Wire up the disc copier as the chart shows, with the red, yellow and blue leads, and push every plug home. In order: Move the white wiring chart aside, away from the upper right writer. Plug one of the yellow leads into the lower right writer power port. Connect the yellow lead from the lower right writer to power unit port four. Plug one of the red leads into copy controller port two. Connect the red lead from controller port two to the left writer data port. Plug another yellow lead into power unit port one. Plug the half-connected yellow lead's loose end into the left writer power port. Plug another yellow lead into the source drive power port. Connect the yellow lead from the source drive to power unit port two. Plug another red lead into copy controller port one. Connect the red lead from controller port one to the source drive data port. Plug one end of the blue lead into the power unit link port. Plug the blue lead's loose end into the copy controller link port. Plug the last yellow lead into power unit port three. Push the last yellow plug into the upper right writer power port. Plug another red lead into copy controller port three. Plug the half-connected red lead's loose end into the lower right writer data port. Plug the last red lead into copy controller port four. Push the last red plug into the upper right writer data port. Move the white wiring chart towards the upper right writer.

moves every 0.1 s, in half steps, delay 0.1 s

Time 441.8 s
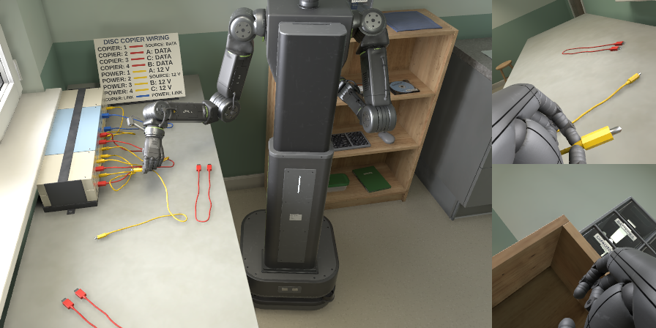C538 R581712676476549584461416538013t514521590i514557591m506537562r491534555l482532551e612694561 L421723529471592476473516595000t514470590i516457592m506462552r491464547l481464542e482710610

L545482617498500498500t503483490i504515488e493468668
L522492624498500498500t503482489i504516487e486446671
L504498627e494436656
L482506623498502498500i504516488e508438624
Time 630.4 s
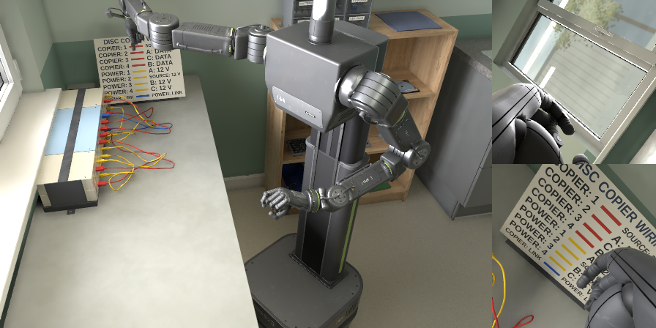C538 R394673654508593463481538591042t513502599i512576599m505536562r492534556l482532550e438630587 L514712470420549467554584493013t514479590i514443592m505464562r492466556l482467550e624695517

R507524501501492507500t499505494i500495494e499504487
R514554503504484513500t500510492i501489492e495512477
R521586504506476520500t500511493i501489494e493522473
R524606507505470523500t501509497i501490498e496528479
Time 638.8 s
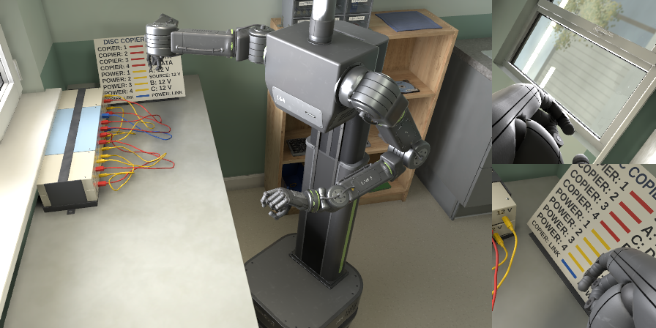C538 R410693653496595469447524581029t513511591i513568591m505537563r492534556l482533550e437632577 L514712470419549467554584493013t514479590i514443592m505464562r492466556l482467550e624695517

R443426505493532476500e504476530
R443430505495532477500e507464544
R450440504496528482500e510462547
R462454504497524486500e511472545
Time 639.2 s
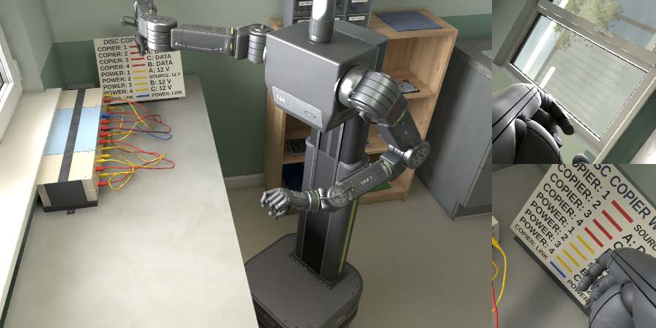C538 R399679654505593465469535589029t513511591i513568591m505537563r492534556l482533550e437628581 L513712470419549467554584493013t514479590i514443592m505464562r492466556l482467550e624694517

R480472503e507482533
R493486501500506497500
hold
hold
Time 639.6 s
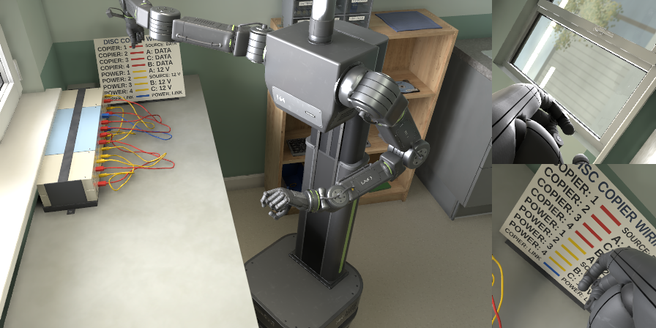C538 R394673654507593463481538591029t513511591i513568591m505537563r492534556l482533550e439624587 L514712470419549467554584493013t514479590i514443592m505464562r492466556l482467550e624694517

hold
hold
B500499500
B497494500
B491484500
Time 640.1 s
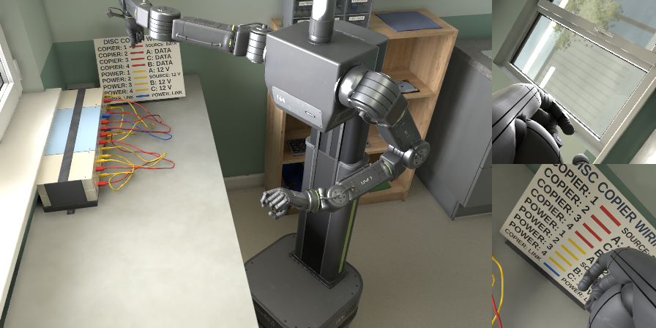C538 R394673654507593463481537591029t513511591i513568591m505537563r492534556l482533550e439624587 L513712470419549467554584493013t514479590i514443592m505464562r492466556l482467550e624694517

B485473500
B479463500
B475456499
B472450499
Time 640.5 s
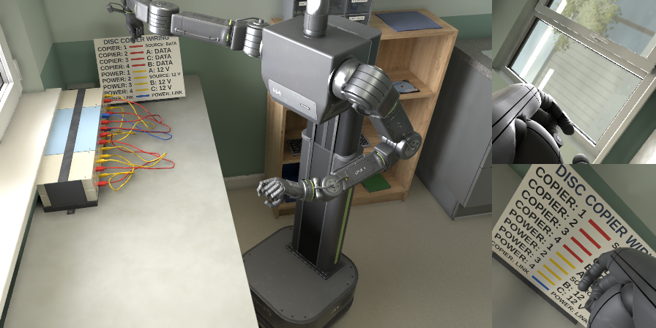C538 R391673669507593463481537591029t513511591i513568591m505537563r492534556l482533550e436624600 L511712484419549467554584493013t514479590i514443592m505464562r492466556l482467550e622694529

R500500500 B470447500
B469446500
B471448500
B474452500
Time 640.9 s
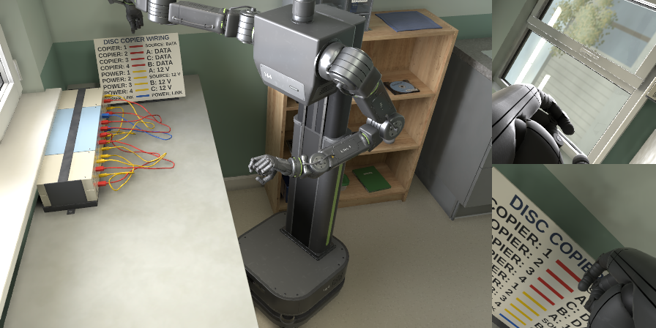C538 R386673696507593463482538591029t513511591i513568591m505537563r492534556l482533550e431624626 L505712511419549467554584493013t514479590i514443592m505464562r492466556l482467550e617694555

R503496494500500500500 B477459499
B482468499
R504494493 B488478500
B494489500
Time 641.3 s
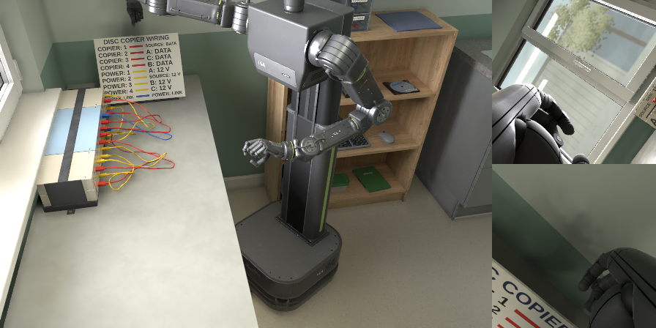C538 R383674715507592463482538591029t513511591i513568591m505537563r492534556l482533550e427624646 L502712530419549467554584493013t514479590i514443592m505464562r492466556l482467550e613694575

hold
hold
hold
hold
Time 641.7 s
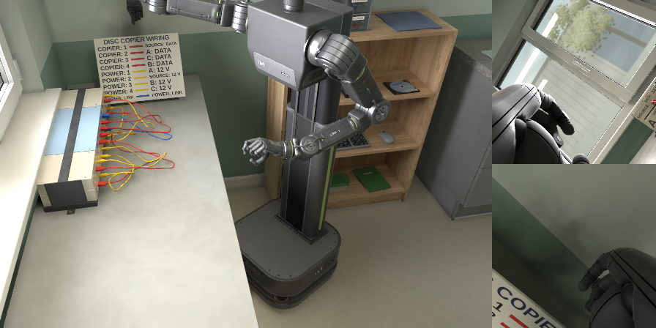C538 R382673716507593463482538591029t513511591i513568591m505537563r492534556l482533550e427623649 L501712531419549467554584493013t514479590i514443592m505464562r492466556l482467550e612694578

hold
hold
hold
hold
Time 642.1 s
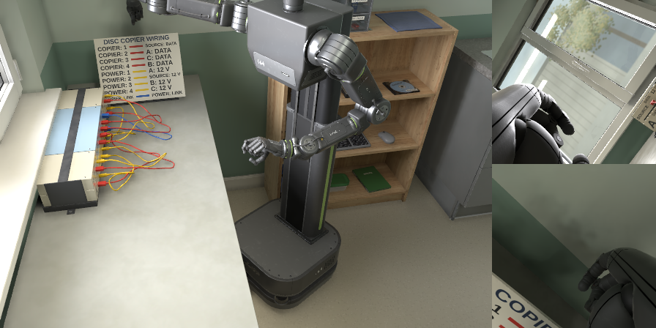C538 R382673717507593463482538591029t513511591i513568591m505537563r492534556l482533550e427624649 L501712531419549467554584493013t514479590i514443592m505464562r492466556l482467550e612694578

hold
hold
hold
hold
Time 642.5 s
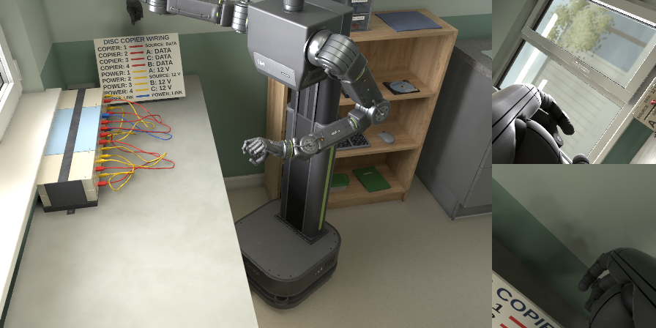C538 R382673716507593463482538591029t513511591i513568591m505537563r492534556l482533550e427624649 L501712531419549467554584493013t514479590i514443592m505464562r492466556l482467550e612694578

Rt501498504i500503506m500500505r500499502
Rt502492511i501511512m499503521r500499515l501498506
Rt501485512i503517511m498524537r498515538l500503526
Rt500482508i504513507m498544535r497543543l497526539
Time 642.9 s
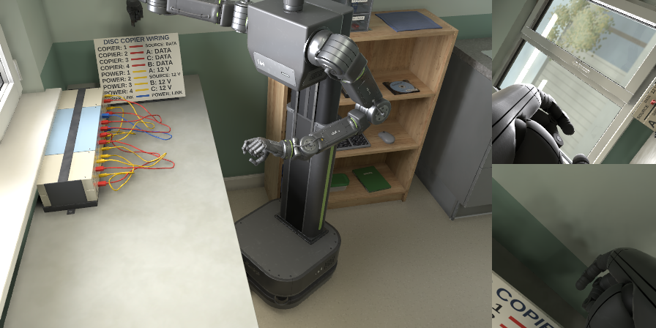C538 R382673716507593463482538591039t514506599i513577601m505537577r492532566l483531554e427624649 L501712531419549467554584493013t514479590i514443592m505464562r492466556l482467550e612694578

Rt501488502i504509501m499544519r497554528l493551529
Rt499494500m500529506r500537509l493548510
Rt499498499m500515500r501520499
Rl500512495
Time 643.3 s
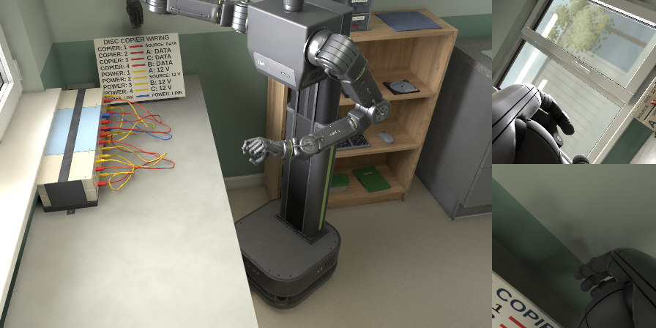C538 R382673716507593463482538591081t514490604i518589604m503585606r489584603l476580590e427624649 L501712531419549467554584493013t514479590i514443592m505464562r492466556l482467550e612694578

R503500497t499503501i500495501m500499499r500500499l502493502
R506518492t499509502i500488502m500491500r500491500l502490504e499496493
R510538484t500513501i500485501m500488500r500489500l501494503e497496483
R509534486t500511500i500487500m500488500r500489500l500495501
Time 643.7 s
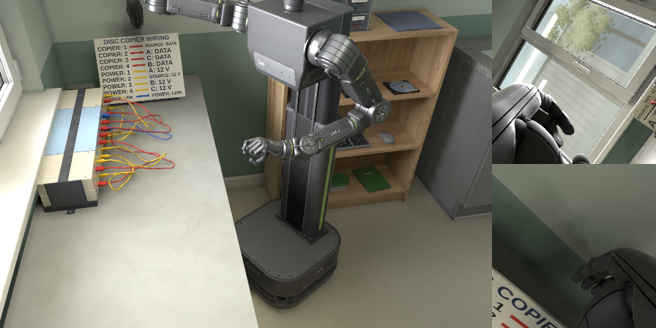C538 R383675716507593463482538591073t512496605i518580606m503582605r490583602l477577591e427624649 L501712531419549467554584493013t514479590i514443592m505464562r492466556l482467550e612694578

R506518492t500509500i500490500m500488500r500489500l500493501
Rt500509500i500496500m500495500r500491500
Rt500504500i500497500m500495500r500496500
Rt500502500r500497500
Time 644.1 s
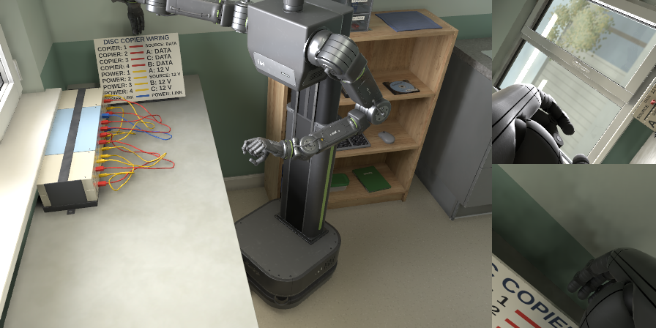C538 R383679714507593463482538591049t513508605i518569606m503571605r490570602l477570592e426623647 L501712531419549467554584493013t514479590i514443592m505464562r492466556l482467550e612694578

Rt500501500i500498500m500499500
Rt501512498i500493499m500497499
R504502496t500502500i500500499m500499500
R507532484t500499500i500502500
R511566472
